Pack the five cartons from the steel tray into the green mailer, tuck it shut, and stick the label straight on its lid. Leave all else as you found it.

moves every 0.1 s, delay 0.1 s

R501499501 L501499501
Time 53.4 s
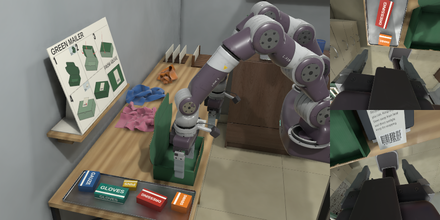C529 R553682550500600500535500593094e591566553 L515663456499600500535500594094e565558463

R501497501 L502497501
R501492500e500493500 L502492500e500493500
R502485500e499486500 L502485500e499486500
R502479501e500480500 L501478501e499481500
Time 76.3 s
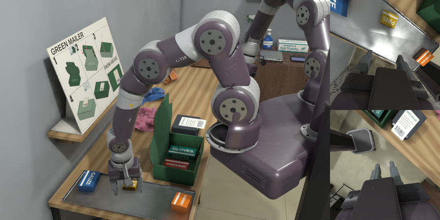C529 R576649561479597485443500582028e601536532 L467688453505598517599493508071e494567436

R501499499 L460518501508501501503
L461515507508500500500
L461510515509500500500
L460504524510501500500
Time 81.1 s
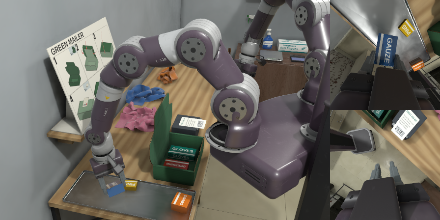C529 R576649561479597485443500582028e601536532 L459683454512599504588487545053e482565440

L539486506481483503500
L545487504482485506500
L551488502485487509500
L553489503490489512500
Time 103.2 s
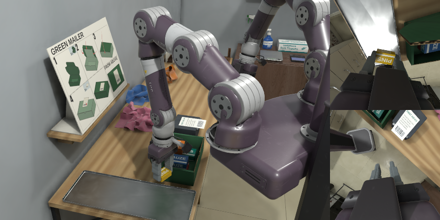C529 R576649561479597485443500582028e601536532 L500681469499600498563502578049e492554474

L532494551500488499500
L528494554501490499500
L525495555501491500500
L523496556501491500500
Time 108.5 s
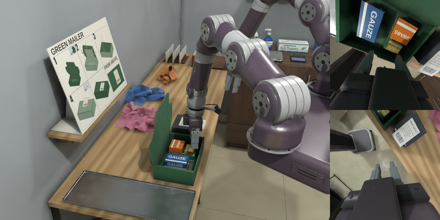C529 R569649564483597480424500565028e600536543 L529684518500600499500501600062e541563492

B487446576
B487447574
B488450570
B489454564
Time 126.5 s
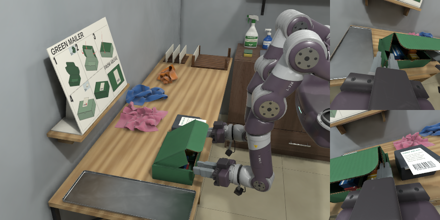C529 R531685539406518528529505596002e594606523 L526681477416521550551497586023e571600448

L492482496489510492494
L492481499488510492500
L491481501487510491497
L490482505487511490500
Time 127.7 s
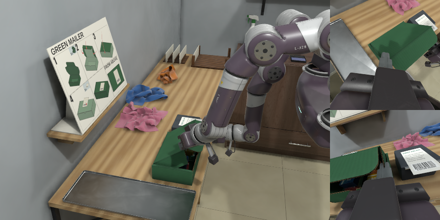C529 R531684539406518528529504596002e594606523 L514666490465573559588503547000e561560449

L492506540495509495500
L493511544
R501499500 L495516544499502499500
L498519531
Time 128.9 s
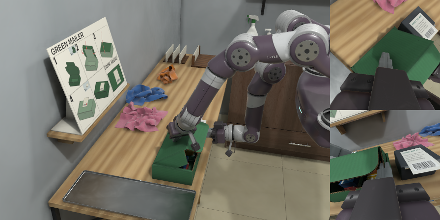C529 R531684539406517528529504595016e594606523 L509676515479579557594500535000e555571467

hold
R506498499500497500500 L502501500
R515497497501491500500
R521496497501487500500e500496518
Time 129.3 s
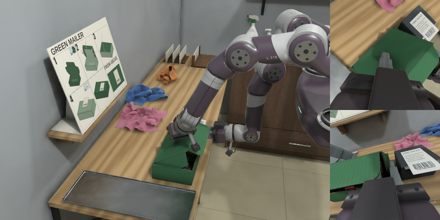C529 R532684538405518526528504596028e594606524 L509677515479579557594500535000e555572467

R522496497500487500500
R519497501500488501500
R515498506500490501500e497501530
R513497512498492500500
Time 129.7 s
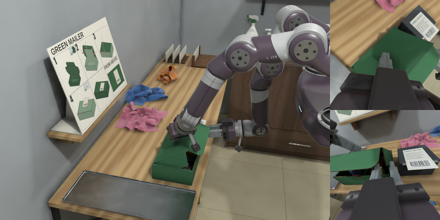C529 R540683537402518509510504599028e595604532 L509677515479579557594500535000e555572467

R511496518496494500500
R511492518487499498489
R511486514473506495500
R509482508464511493492
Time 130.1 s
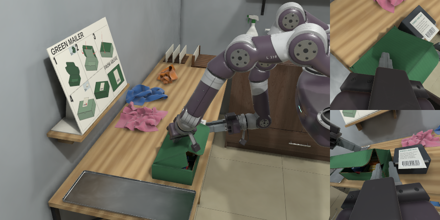C529 R545681544402520500503514599017e596601546 L509677515479579557594500535000e555572467

R507482502461512492500
R505482496461512492500
R504482492460511493500
R502483485459508494492
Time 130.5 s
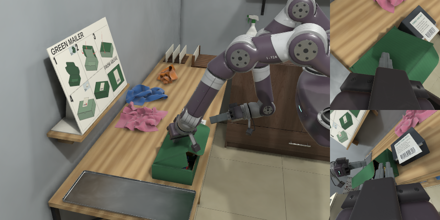C529 R548673545405532502523563574008e595587547 L509677516478579558594500535000e555572467

R500483478459505495500
R496484470460503496500
R492486459460502498500
R489489453468501499500
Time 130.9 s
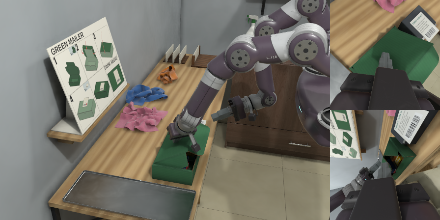C529 R548666536408538489535591521000e593576545 L509677516478579558594500535000e555572467

R488496453482499499500e488502461
R488500456492499500500e491504458
R488502461e495504459
R492502471
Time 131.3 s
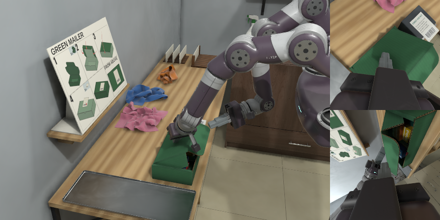C529 R543664517408534478536593491000e588576529 L509677516479579558594500535000e555572467

R497500486
hold
hold
hold
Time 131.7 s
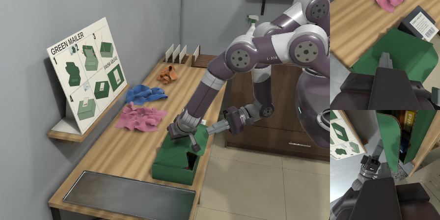C529 R540665509408533478536593491000e588577521 L509677515479579558594500535000e555572467

hold
hold
R501500501
hold
hold
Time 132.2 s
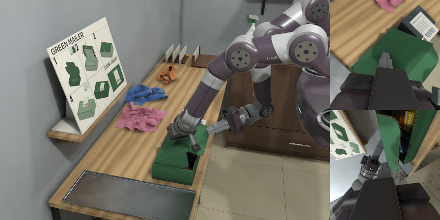C529 R540665510408534478536593491000e588577521 L509677515479579558594500535000e555572467

hold
R500508500
R499517500500501501500 L501500500
R498519500501501504500 L502501500
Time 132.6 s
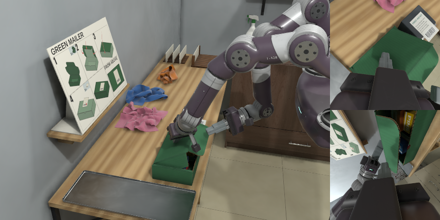C529 R540667510408534478536593491000e588579522 L509677515479579558594500535000e555572467

R498518500502501507500 L502502499
R497516501502501510500 L503503499
R495515501503500512500 L503504499
R492514503504500513500 L503504499
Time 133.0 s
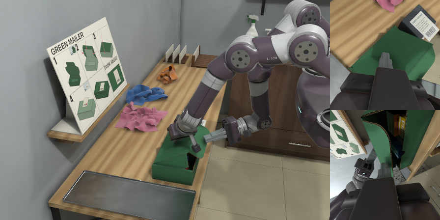C529 R538675510405524480526596493000e588592520 L510678515478579558594500535000e555573467

R489512504504500513500 L503504500
R487509505503500513500 L503504500
R486506504503500512500
R490503503502501507500 L503502499
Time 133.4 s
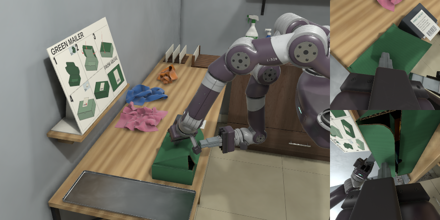C529 R534681511402506480506600498000e589609522 L510679515478579558594500535000e555574467

R496500501501501502500
hold
hold
hold
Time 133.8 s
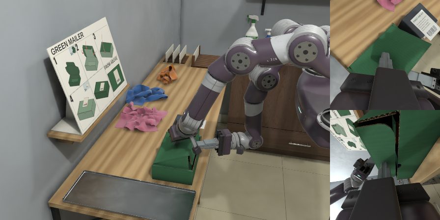C529 R532682512402500481500600500000e590613523 L510679515478579558594500535000e555574467

R498503501500499500500 L505504499
R498508501500498500500 L506508499
R501509500 L506511498
R506504500500500500510 L506513498
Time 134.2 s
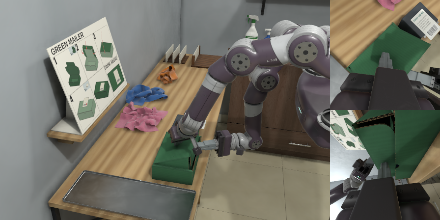C529 R532684512402500479500600500000e590616524 L510681515478578558594500535000e555575467

R517497501500501500507 L506515498
R527492507500501500520 L505514499
R528491523500503501500 L503511499
R523493540500505501517 L502510499
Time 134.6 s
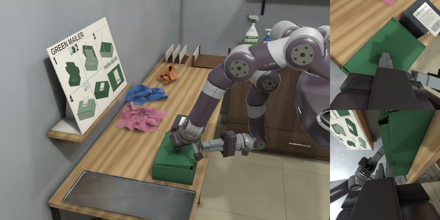C529 R538684513402501480501600500022e592615525 L512686515478579558594500535000e555580467

R518496547500505500500 L501507500
R514497547500505500513 L501500500
R511498545500504501500 L501488499
R511499543500504500508 L500475498
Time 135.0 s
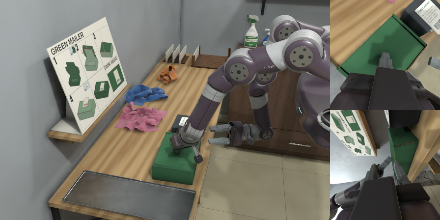C529 R546682532401500487500600500052e595614542 L512688515478579558594500535000e555582467

R511498543500503500500 L497467492497501499500
R510498543500502500500 L495466485495502498500
R507498540 L494471483494503498500
R505499535500501500500 L494476483494503498500
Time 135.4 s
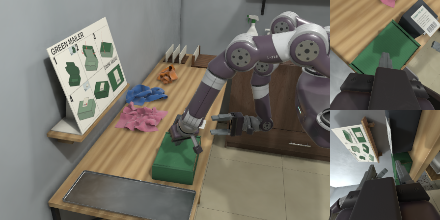C529 R551682551400500491500600500060e603614561 L511676511480581555594500534000e555569466

R503500521 L493478484495502498500
R501499506 L494481486495502498500
L497488490
hold
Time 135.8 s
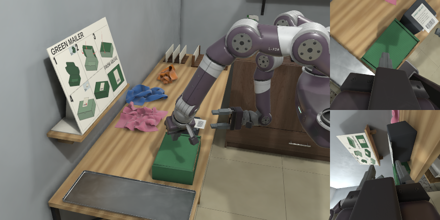C529 R552682561400500492500600500060e608613569 L508667505484586548595500531000e553560463

hold
hold
R491510498500500500474
R481519498500500500460
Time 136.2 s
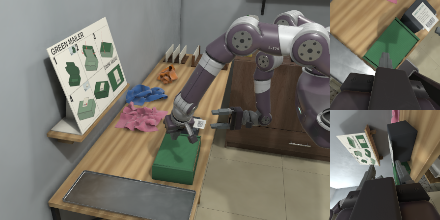C529 R552682561400500492500600500060e607613569 L507666504485587548595500530000e553559463

R477516500
R478509502
R486503502
hold
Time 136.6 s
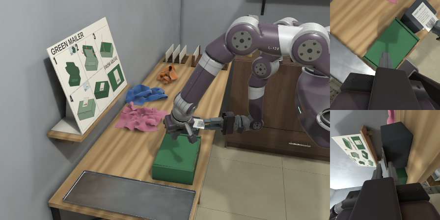C529 R542688561400500492500600500020e603620564 L507666504485587548595500530000e553559463

hold
R501499499500500500480
hold
hold
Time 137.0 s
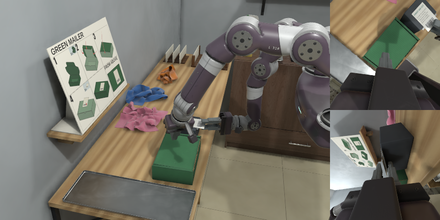C529 R541689561400500492500600499009e602620564 L508666504485587548595500530000e553559463

hold
hold
hold
R501493500
R501485499
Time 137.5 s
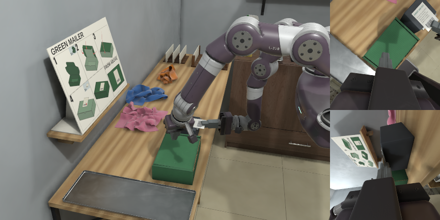C529 R541688561400499492499600500000e602620564 L507666504485587548595500530000e553559463

R500480497
R499481492
R494487481501499500500
R488493470500498501500
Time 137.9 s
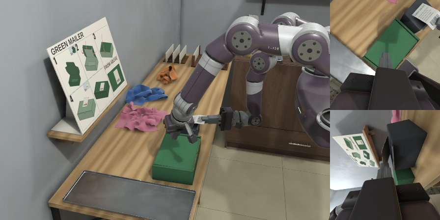C529 R541682560400501492501600500000e600613564 L507666504485587548595500530000e553559463

R484497462500498501500
R482499457500498500500
R482499453500498500500
R482500450
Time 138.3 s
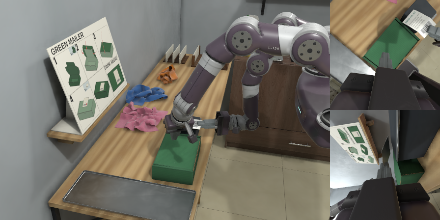C529 R534680545401500489500600500000e592611551 L507666504485587548595500530000e553559463

R484501447500499500500
R486501447
R488502452
R490502461
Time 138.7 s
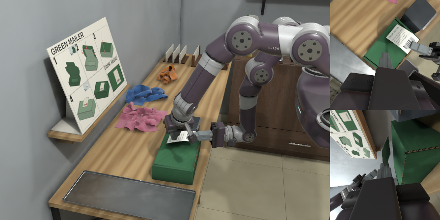C529 R526681522401500488500600500000e587612529 L507666504485587548595500530000e553559463

R496501478
R500499493
R501499500
hold
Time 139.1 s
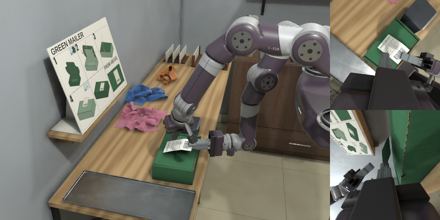C529 R523682511401500488500600500000e588613520 L507666504485587548595500530000e553559463

hold
hold
R501505501498500493500 L499508511
R502511503496500485500 L497519524500499500500
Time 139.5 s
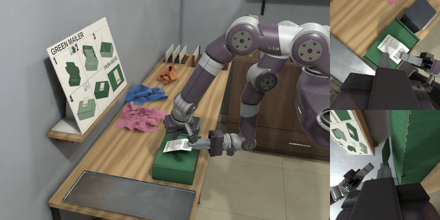C529 R523682512401501488500600500000e588613520 L507666504485587548595500530000e553559463

R502512504496500482500 L495528532500498500500
R501510503496500484500 L494532535500498501500
R501506502498501490500e500488502 L497532528500498501500
L500529518
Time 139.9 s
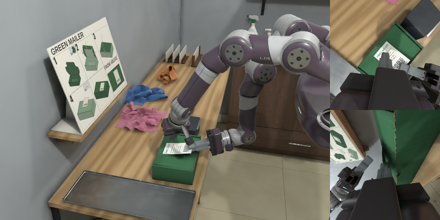C529 R523687513404523487524597494000e585605521 L505678516485587547595499532000e551572471

L501520508
R501499499 L501511502
L500506499
L501504499
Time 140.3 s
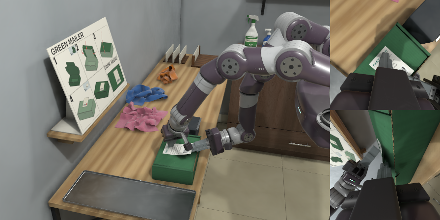C529 R524687513404526488527596494000e586604521 L505688521484587547594500533000e551582475

L501502500
L501501500
hold
hold
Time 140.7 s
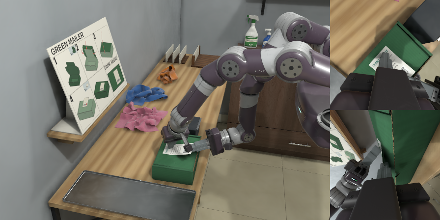C529 R524687513404526488527596494000e586604521 L505688521484587547594500533000e551583474

R501496500500500500516
R501494500
R501496500
R503497500
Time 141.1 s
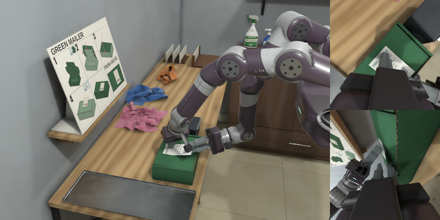C529 R524686513404526488527596494016e585603521 L505688521484587547594500533000e551583474

R514495501
R526492504500499500510 L502501500
R531490514 L506496499
R531489524500500501513 L512491497
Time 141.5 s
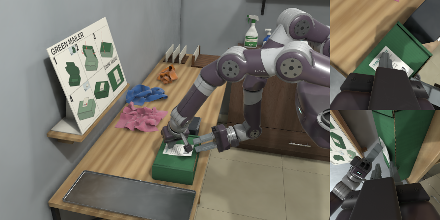C529 R531684514404527487527596494026e587600521 L505688521484587547594500533000e551583474

R531488532 L519493496
R530487535500500501512 L525501495
R527488534 L518506497
R524489532500500500509 L508509499
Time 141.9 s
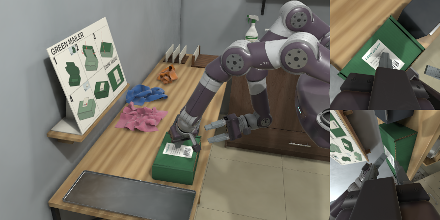C529 R544679528404526487527596494051e589596534 L513687520483587547594500533000e554578474

R521491529 L502506499
R518492524 L502501499
R510495514 L506496497
R503497504 L513490496
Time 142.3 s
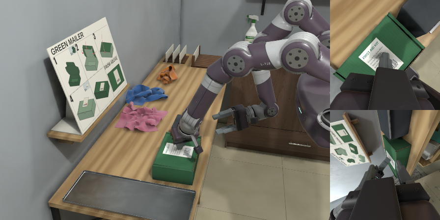C529 R553675539404527487528596494060e595593552 L514689519483587547594500533000e555579474

R501499499500500501500 L520492495
R502499498 L526500493
L518507495
L507510498
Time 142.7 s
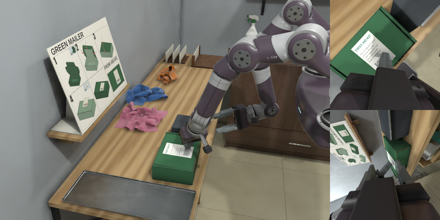C529 R553675540404526487527596494060e596593553 L522687517483587547594500533000e559575474

L501508500
hold
hold
hold
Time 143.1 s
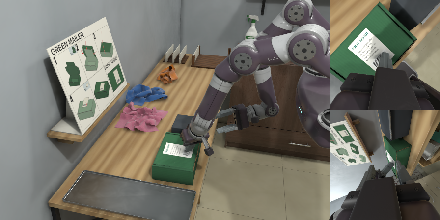C529 R553675540404526487527596494060e596593553 L523689517483586547594500533000e559577474

hold
hold
R499499500
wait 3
L499488498500500500510
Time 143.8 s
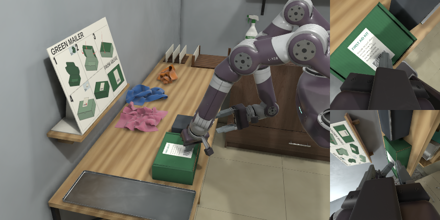C529 R553675540404526487527596494060e596593553 L523689517483586547594500533000e559577474

L495473496500500500520
L488463487
L485463476500500500523
L481463469
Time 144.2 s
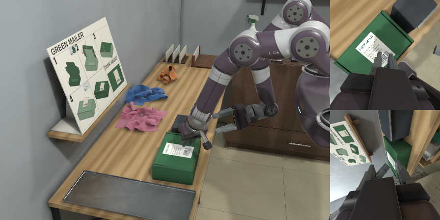C529 R552675540404526487527596494060e596593553 L520680515483586547594500533020e559568471

L478465466500500499517
L479470468
L483475473
L490485484
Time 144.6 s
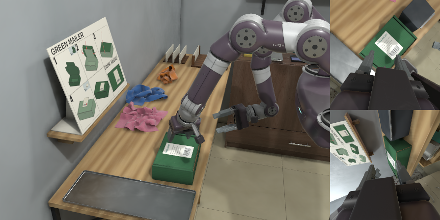C529 R552675540404526487527596494060e596593553 L511665502484586548594500533060e555556461

hold
hold
hold
L501499499
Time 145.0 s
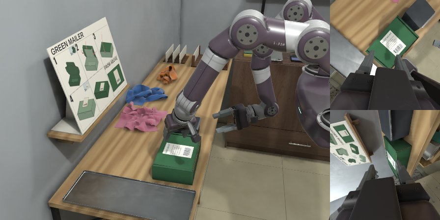C529 R552675540404526487527596494060e596593553 L508662498484587547594499533060e554553459

hold
hold
hold
hold
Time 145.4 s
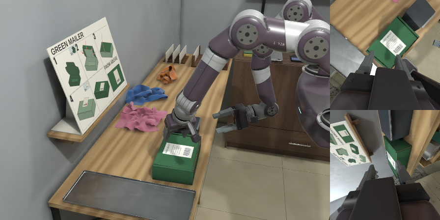C529 R552675540404526487527596494060e596593553 L508662498484587547594499533060e554553459

hold
hold
hold
hold
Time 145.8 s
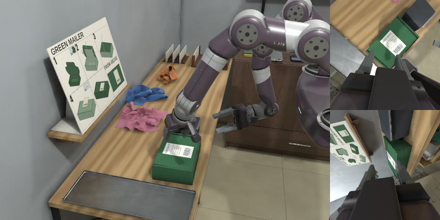C529 R552675540404526487527596494060e596593553 L508662498484587547594499533060e554553459

hold
hold
hold
hold
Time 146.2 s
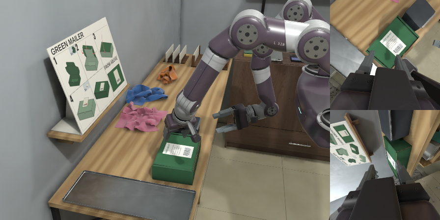C529 R552675540404526487527596494060e596593553 L508662498484587547594499533060e554553459

done
